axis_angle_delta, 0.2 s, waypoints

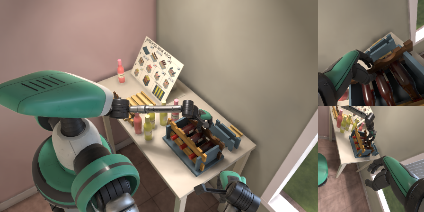R 327 -391 318, 1 0 -100, 71 70 1, 25, tips 15 27 124, 24 67 125, 6 67 125, -10 40 66, -22 39 59. L 595 -44 129, 3 -1 -100, -100 0 -3, 25, tips 14 -28 124, 24 -67 125, 6 -67 125, -9 -40 62, -21 -38 56. Base. Camera -63 -580 1093, 41 58 -70, 82 -58 1

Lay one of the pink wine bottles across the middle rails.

right position: 0.0 0.0 0.0; gripper: 3.8; thumb: 0.0 -0.8 0.0; index: 0.0 0.8 0.0; middle: 0.0 0.8 0.0; ring: 0.0 0.0 -0.1; little: 0.0 0.0 0.0
left position: 0.0 0.0 0.6; gripper: 2.5; thumb: 0.0 0.0 0.0; index: 0.0 0.0 0.0; middle: 0.0 0.0 0.0; ring: 0.0 0.0 0.2; little: 0.0 0.0 0.1
base: 0.0 0.0 0.0
